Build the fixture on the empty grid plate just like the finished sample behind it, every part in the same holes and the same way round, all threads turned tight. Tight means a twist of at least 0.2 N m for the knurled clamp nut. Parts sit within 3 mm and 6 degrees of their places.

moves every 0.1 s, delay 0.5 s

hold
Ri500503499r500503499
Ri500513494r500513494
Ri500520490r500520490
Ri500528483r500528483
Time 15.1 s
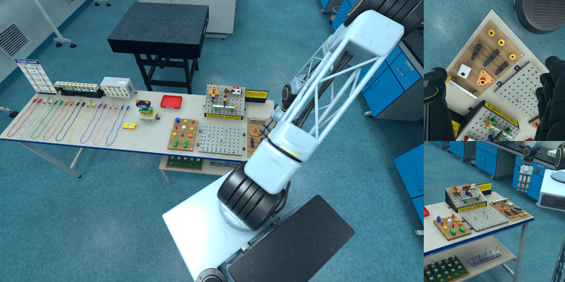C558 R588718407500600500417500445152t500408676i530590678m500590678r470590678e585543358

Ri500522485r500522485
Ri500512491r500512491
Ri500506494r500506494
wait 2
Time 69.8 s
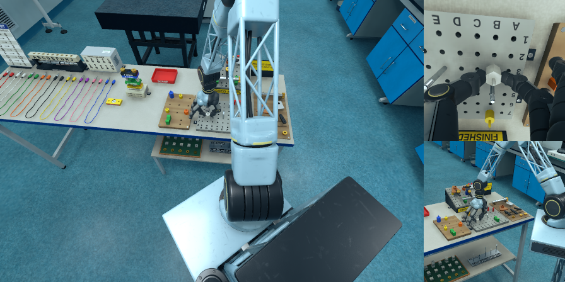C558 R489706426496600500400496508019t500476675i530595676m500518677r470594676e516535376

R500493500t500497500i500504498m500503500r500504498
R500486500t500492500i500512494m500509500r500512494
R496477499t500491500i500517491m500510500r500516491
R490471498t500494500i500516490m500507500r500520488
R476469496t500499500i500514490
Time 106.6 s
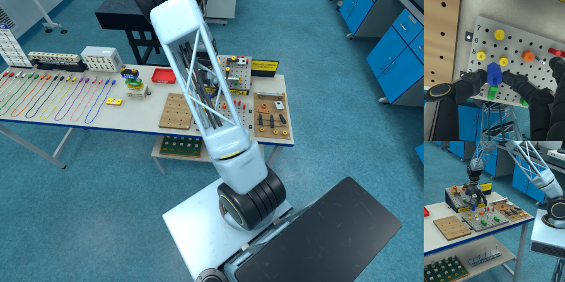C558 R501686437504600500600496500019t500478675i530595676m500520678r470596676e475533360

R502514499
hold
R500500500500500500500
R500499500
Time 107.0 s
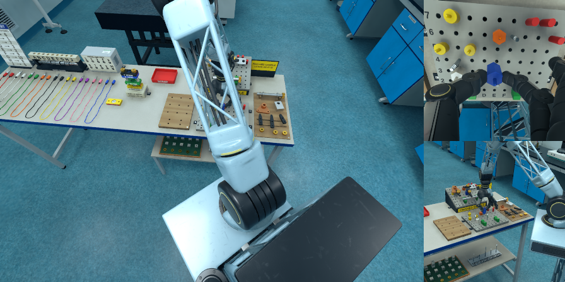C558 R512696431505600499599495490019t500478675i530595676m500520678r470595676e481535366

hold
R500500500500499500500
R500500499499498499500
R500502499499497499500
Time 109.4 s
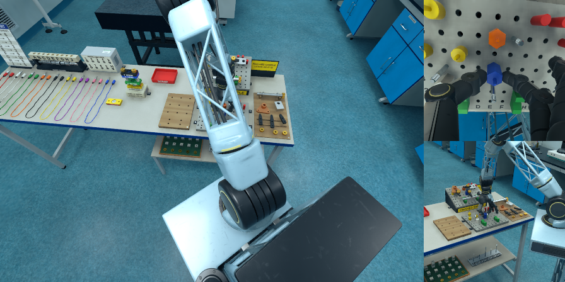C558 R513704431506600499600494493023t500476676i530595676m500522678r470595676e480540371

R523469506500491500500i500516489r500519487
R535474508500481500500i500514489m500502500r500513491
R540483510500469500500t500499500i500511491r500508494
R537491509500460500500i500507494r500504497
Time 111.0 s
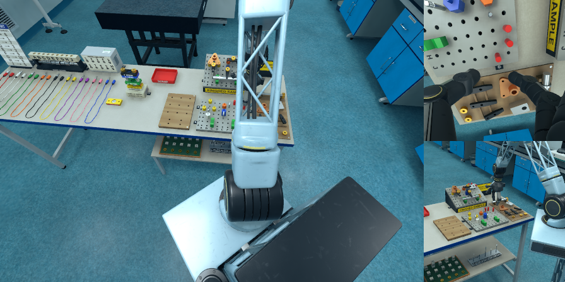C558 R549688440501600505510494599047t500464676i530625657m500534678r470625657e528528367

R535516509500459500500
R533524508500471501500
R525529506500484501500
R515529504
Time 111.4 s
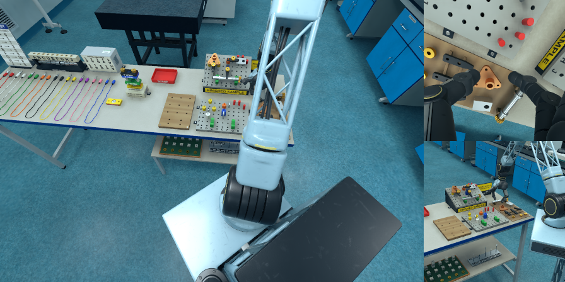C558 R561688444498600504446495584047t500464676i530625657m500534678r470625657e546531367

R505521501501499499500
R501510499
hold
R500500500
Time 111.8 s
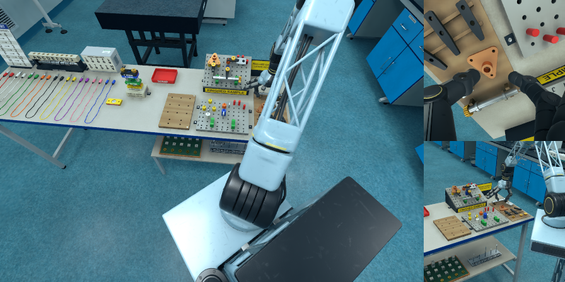C558 R574697447495600502415495553047t500464676i530625657m500534678r470625657e562540371

hold
hold
hold
R499506500t500503500m500497500
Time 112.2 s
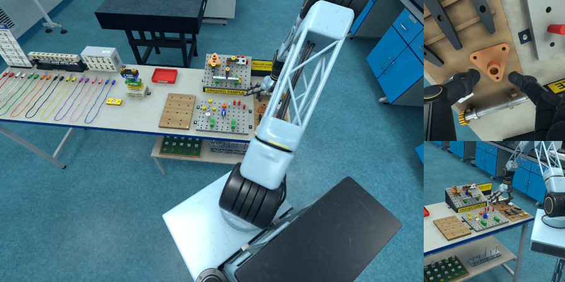C558 R575703447496600503415495552047t500464676i530625657m500534678r470625657e564543373

R499512501t500504500m500495500
R499515501t500504500
R499512500t500504500m500495500
R499509499t500504500m500495500
R499506500t500504500m500495500
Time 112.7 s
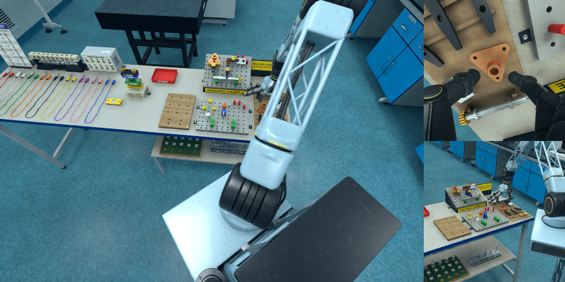C558 R575703447496600503415495552046t500464676i530625657m500534678r470625657e563544374

Rt500504500m500495500
R500501500t500504500m500495500
Rt500504500m500495500
Rt500504500m500495500
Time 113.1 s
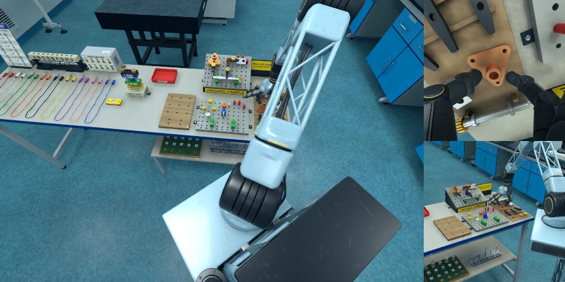C558 R575708447496600503415495552035t500469676i530625657m500527678r470625657e564547376

Rt500504500m500495500
Rt500503499m500494498r500499501
Rt500510496i500496503m500483493r500494505
Rt500518493i500493506m500472487r500493506
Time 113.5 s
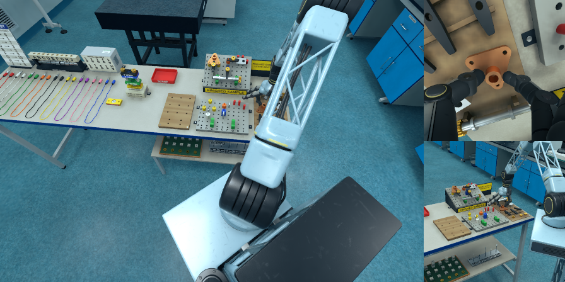C558 R575709447496600503415495552025t500473675i530625657m500522678r470625657e564548377

R500498500t500519492i500492506m500470485r500493506
R500495500t500520492i500492506m500469485r500492506
R500488500i500492506m500470486r500492506
R498480500i500492505r500492506
R491470500i500492505r500492505e488481489
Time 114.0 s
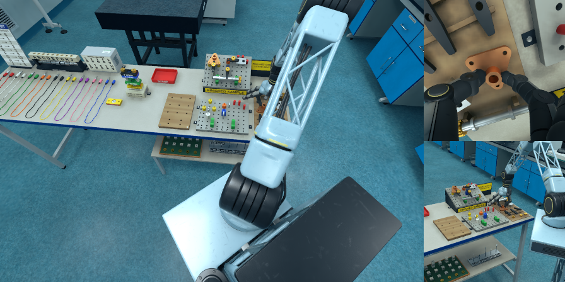C558 R575710447496600503415495552020t500476675i530621660m500519678r470620661e564548377

R481463500i500492505r500492505e481477487
R464465500i500492505r500494504e474477489
R449473501500499500500i500492505r500493504e469480493
R438485501499498500500i500492504r500496502
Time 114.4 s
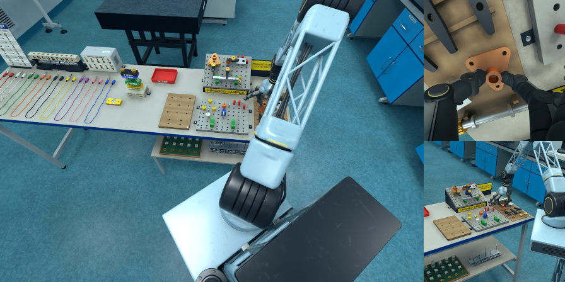C558 R574705447496600503415495552020t500476675i530610668m500519677r470611668e563545375

R434493501499498500500
R433498500499497500500r500498501
R433498501500497501500i500497501r500497501
R433498501500497501500
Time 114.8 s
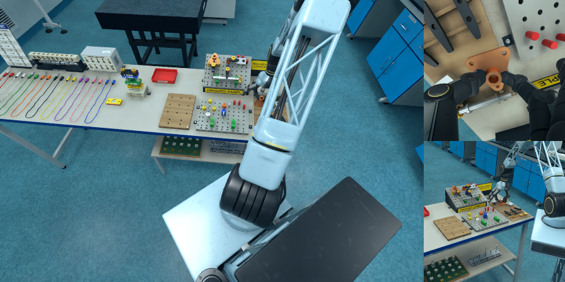C558 R558693448496600503414495551020t500476675i530601674m500519677r470602674e554536370

R433498501500497501500
R433498501500497500500r500497501
R435498501500497500500
R442500500
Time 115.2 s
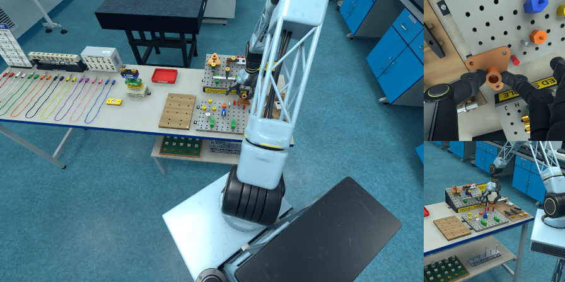C558 R535692448496600502413495548020t500476675i530596676m500519677r470599675e540534372

R452502500500499501500
R466506500
R479509500
R491507500
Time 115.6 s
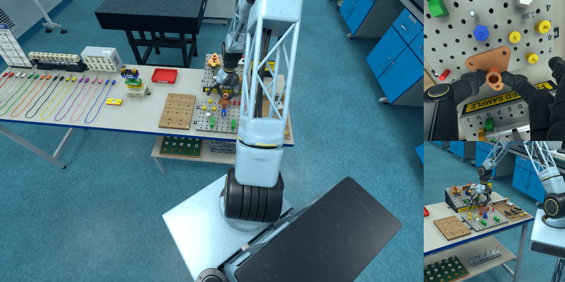C558 R505692448496600502411495544020t500476675i530595676m500519677r470595676e525533374

hold
hold
hold
hold
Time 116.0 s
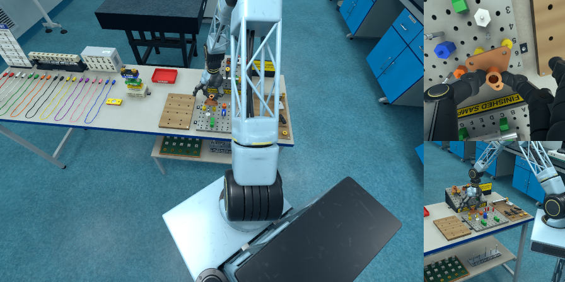C558 R493695448495600502410495544020t500476675i530595676m500519677r470595676e517536376

R500499500499499500500
R499499500497499501500
R499500501497500502500
R500503500
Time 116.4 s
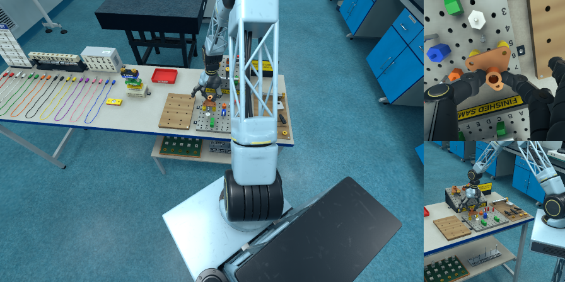C558 R492695448495600502410495544020t500476675i530595676m500519677r470595676e517536377

R500505499499500500500
R500505499
R500505500
R501504500
R500504500
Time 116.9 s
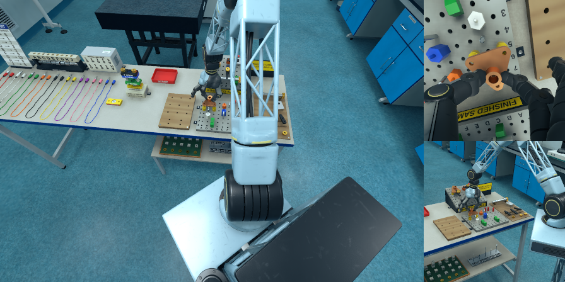C558 R492696449493600499410494544020t500476675i530595676m500519677r470595676e518538378

R500504500
R500504500
hold
hold
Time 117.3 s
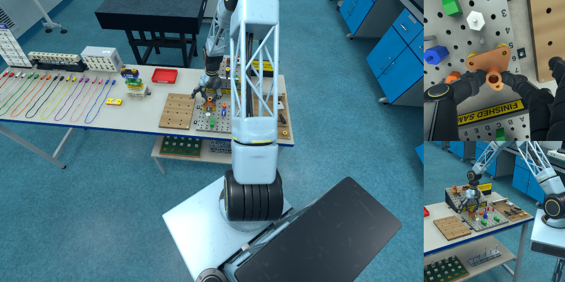C558 R492699448494600498410495544020t500476675i530595676m500519677r470595676e518540380

hold
R500501499t500515495m500477490
Rt500505498m500492497
Rt500499500m500500501
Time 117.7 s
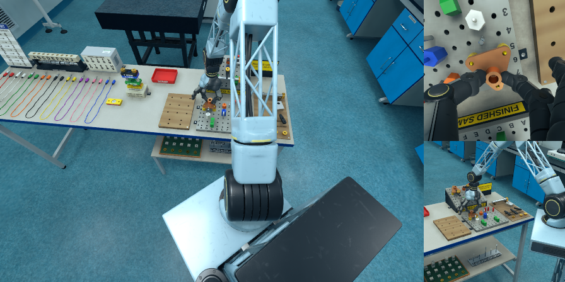C558 R492701449494600498410495544020t500476675i530595676m500519677r470595676e518541381

Rm500501500
R500500500t500499500
R500497500t500499500m500500499
R500492500t500497500m500502499
R501486499t500492500i500510495m500509499r500510495
R510479496t500491500i500519489m500510500r500517491
R521477492t500494501i500520488m500507501r500517490
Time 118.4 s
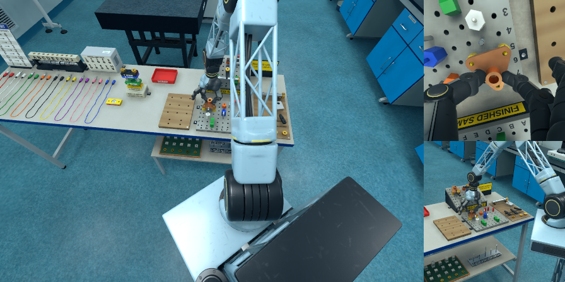C558 R492701449494600498410495544024t500474675i530595676m500521678r470595676e518541381

R538482486500497500500t500498501i500519487r500516489
R550490482500494500500t500501500i500513491r500514490
R559497479500491499500i500508494r500511492
R562499477500490499500t500501500i500504497
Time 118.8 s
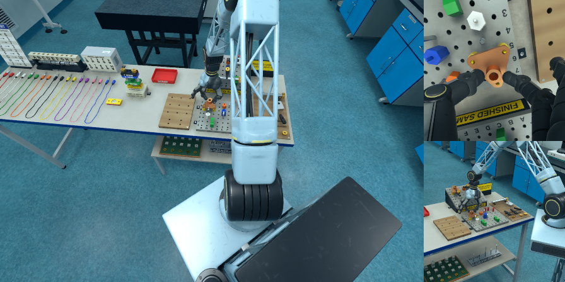C558 R494694448494600499410495544039t500467675i530607670m500529677r470607670e519537378

R563500476501489498500i500501499r500502498
R563500477501488498500i500502498
R562500477500488499500r500502498
R562500477500489499500i500502498r500504496
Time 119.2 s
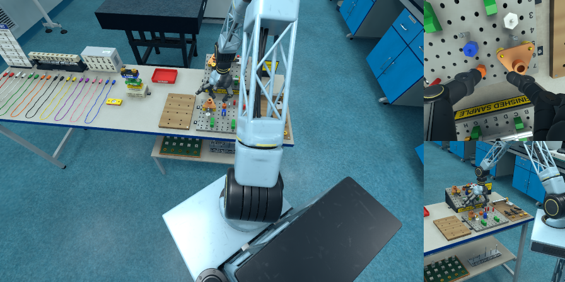C558 R514691440494600499406495535041t500467676i530623658m500531678r470623658e530531371

R563504477501490499500i500503497
R560510477501491499500r500504496
R550520481500493499500r500504496
R538528486500496499500
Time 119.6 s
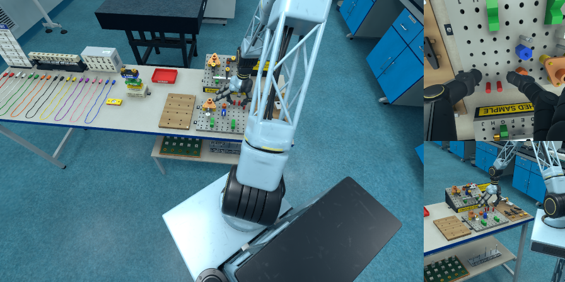C558 R540691431496600499402496519041t500467676i530622659m500531678r470622660e545528364

R522531492
R511528496
R504517499
hold
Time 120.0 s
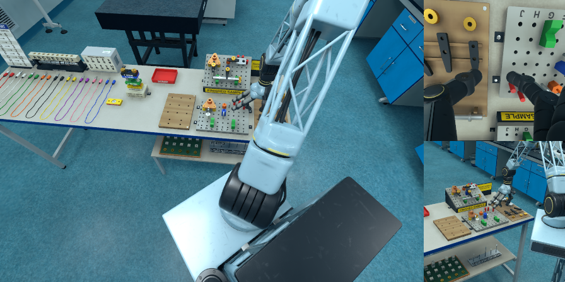C558 R562696423497600500400497507041t500467676i530622659m500531678r470622659e559529360

hold
R499499499
hold
R499503500t500503500i500503497m500496500r500503497
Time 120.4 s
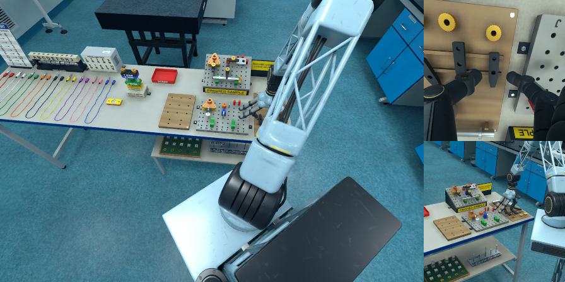C558 R567706421497600500400497507040t500467676i530622659m500531678r470622659e564535364

R499509500t500505500m500495500
R499514501t500505500m500495500
R499515501t500505500i500503497m500495500r500503497
R499511500t500505500m500495500
R499508499t500505500m500495500
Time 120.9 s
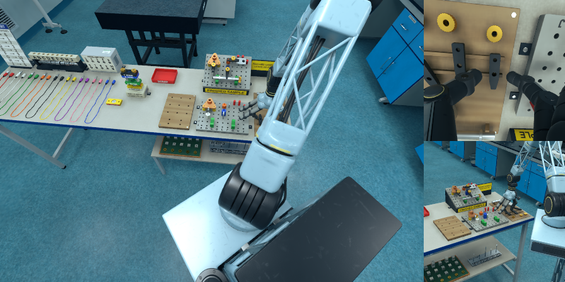C558 R567705421497600500400497507040t500467676i530622659m500531678r470622659e564535365

R500504500t500505500m500495500
Rt500505500m500495500
R500500500t500505500m500495500
Rt500505500m500495500
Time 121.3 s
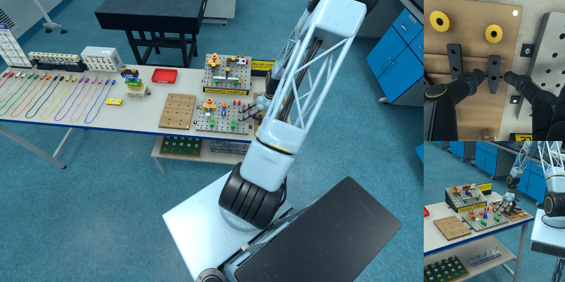C558 R566711421497600500400497507027t500473676i530621660m500524678r470621661e564539368

Rt500503499i500503497m500494498
Rt500510496i500500499m500483493r500501499
R500500500t500517493i500497503m500473487r500497503
R500498500t500518492i500494505m500472486r500493505
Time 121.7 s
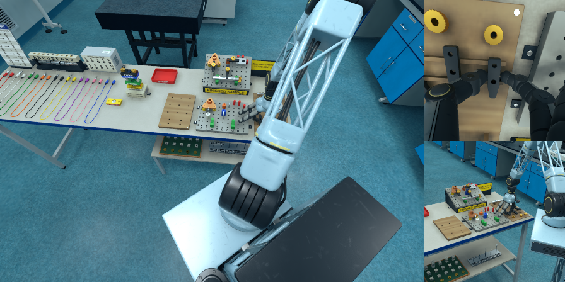C558 R566712421497600500400497507017t500478676i530621660m500519679r470620661e564539369

R500493500t500519492i500494505m500471486r500493506
R500485500i500493505r500493505
R497476500i500494504r500492505
R491467500i500496503r500492505
R479463502i500495503r500493504
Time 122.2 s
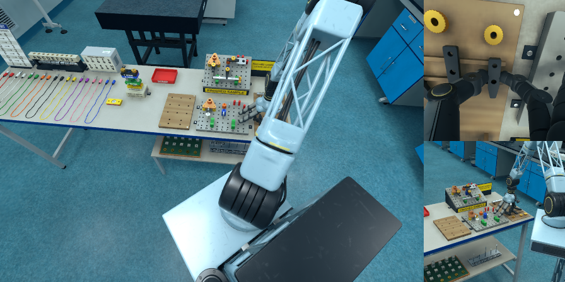C558 R566712421497600500400497507014t500480676i530617664m500517678r470618663e564539369

R463464505r500493504
R449472508i500498501
R440482509i500497501r500495502
R436491509500501500500
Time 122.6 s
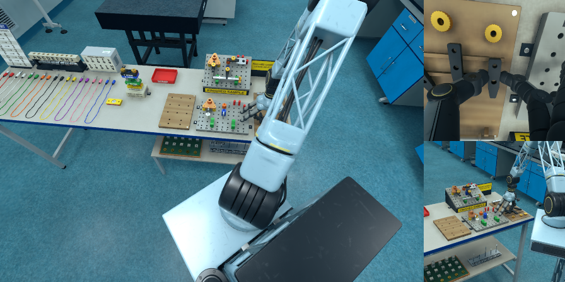C558 R565704421497600500400497507014t500480675i530609669m500517678r470607670e562533363

R435496509i500496502r500497501
R435499509500501500500i500494503r500496502
R435500509500501500500
R436500509
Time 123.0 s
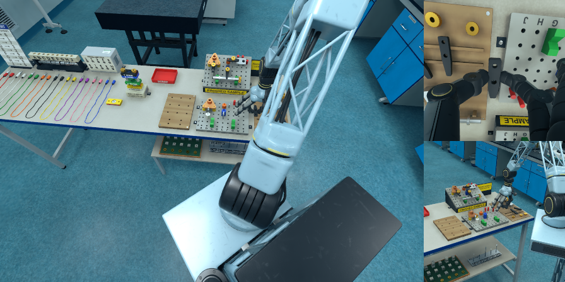C558 R547692424497600500400497507014t500480675i530605672m500517678r470600674e550526360

R436500508500501501500i500497501
R441501508500501501500
R449505507i500497501
R462510505
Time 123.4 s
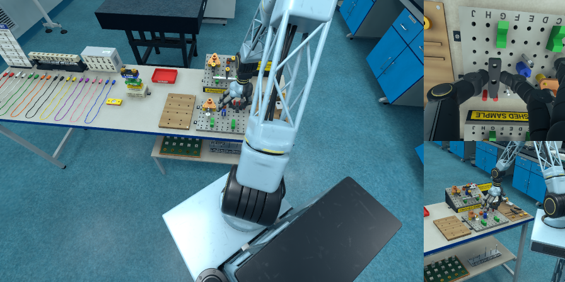C558 R524691427498600500400498508014t500480675i530600674m500517678r470596676e535525364

R477515503
R490514502
R497508501
hold
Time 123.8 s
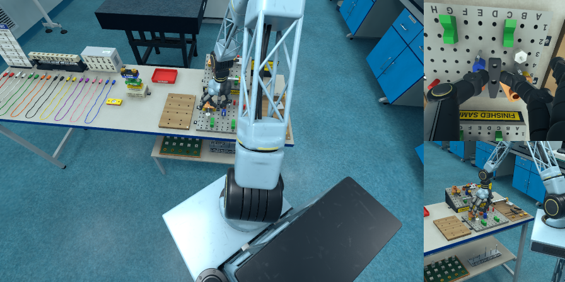C558 R497692431498600500401498510014t500480675i530595676m500517678r470595677e521528368

hold
hold
hold
R500500499501501500500
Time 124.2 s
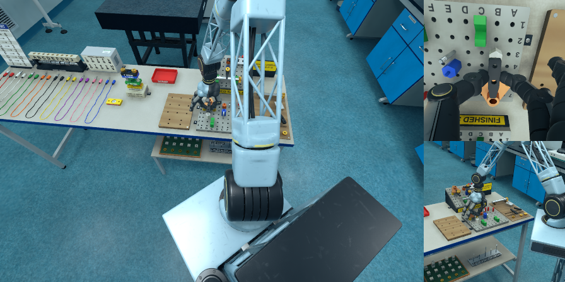C558 R490697431498600500401498510014t500480675i530595676m500517678r470595677e517532372

R500500498502501499500
R499502499
R499504499501500499500
R500506500
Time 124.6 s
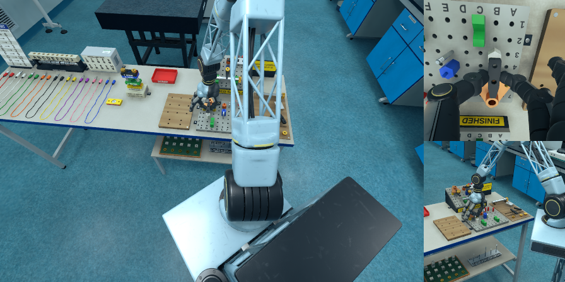C558 R490697432497600500401497510014t500480675i530595676m500517678r470595677e517531372

R501506500
R500505500
R500505500
R500505499
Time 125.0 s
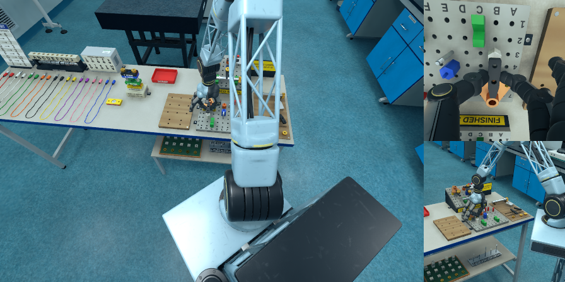C558 R490698431498600502401498511014t500480675i530595676m500517678r470595677e515531371

R500506499
R500506500
R500505500
hold
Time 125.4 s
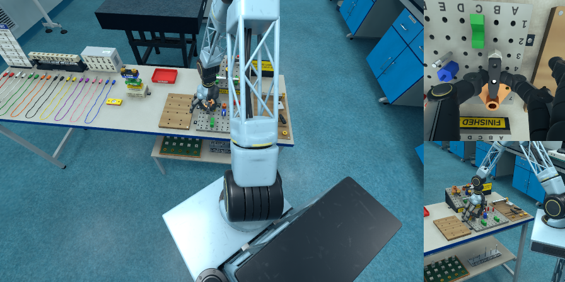C558 R490700431499600502401498511014t500480675i530595676m500517678r470595677e515533373

hold
R501500499
hold
hold
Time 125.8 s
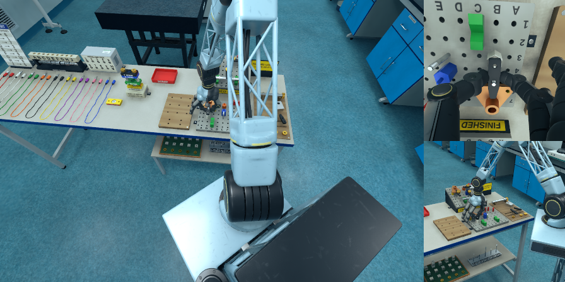C558 R490703431499600502401498511014t500480675i530595676m500517678r470595677e514534374

R500500500t500509496m500485494
R500501500t500499500m500499500
Rm500501500
hold
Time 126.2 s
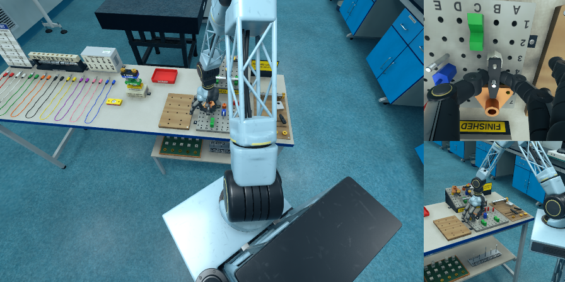C558 R490703431499600502401498511014t500480675i530595676m500517678r470595677e514534374

R500499499t500499500
R500497499m500501500
R500492500t500495500i500502499m500505500r500502499
R501486500t500490500i500515492m500510500r500516491
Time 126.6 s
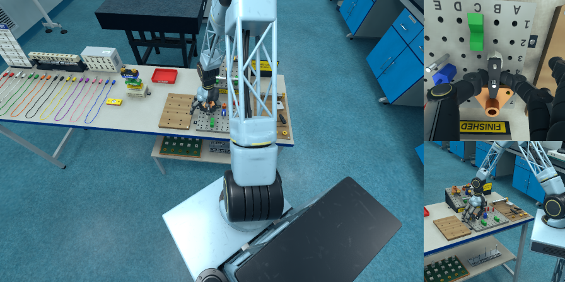C558 R490703431499600502401498511016t500479676i530595676m500518678r470595677e514534375

R505478501t500488500i500517491m500512500r500520488
R512472502t500488500i500517490m500512500r500520488
R528473505t500488500i500515489m500511500r500514490
R544478506499499500500t500488500i500513490m500511500r500511492
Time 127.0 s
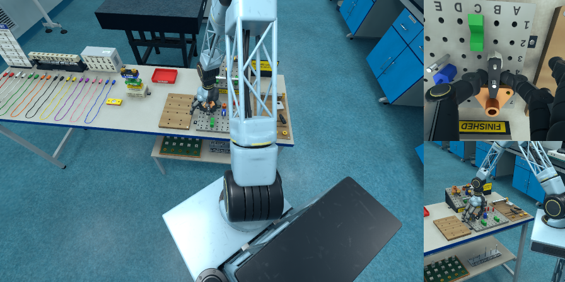C558 R490701431499600502401498511023t500476676i530595676m500522678r470595676e514533374

R556487508499498501500i500510492
R561494510499497501500t500495500
R563499510500496501500r500505496
R564500510500495500500r500504496
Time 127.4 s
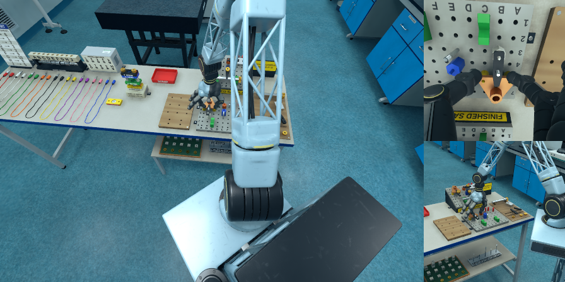C558 R495692432499600503401499510047t500464676i530614665m500534678r470618663e519528368

R564500510500495500500m500501500r500503497
R563500510499496500500
R563500510499496501500
R563500510500495501500
